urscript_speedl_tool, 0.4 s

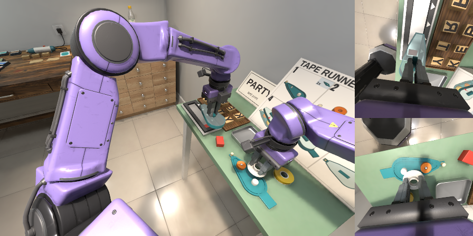R 256 436 236, 0 100 0, -41 0 91, 25. L 140 398 450, 0 100 0, 92 0 40, 11. Base. Camera 491, 0 69 72, 100 0 0

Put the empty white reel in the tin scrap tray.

speedl(in_tool([-0.131, 0.167, 0.008, 0.00, 0.00, 0.00]), a=5) # right
rq_move(252) # right
speedl(in_tool([0.000, 0.000, 0.000, 0.00, 0.00, 0.00]), a=5) # left
rq_move(255) # left
set_base([0.000, 0.000, 0.000])
